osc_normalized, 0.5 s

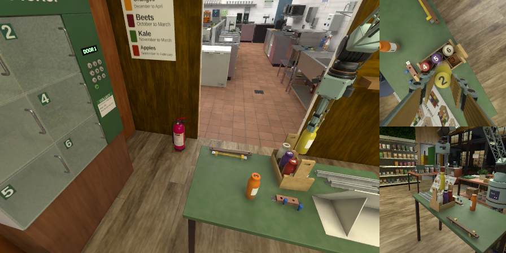R 854 -185 355, 0 1 -100, 78 -63 -1, 40. Base. Camera 66 231 814, 79 20 -57, 24 -97 0

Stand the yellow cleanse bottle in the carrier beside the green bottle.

[0.000, -0.098, -0.008, 0.004, 0.003, 0.102, 0.67, 0.000, 0.000, 0.000]
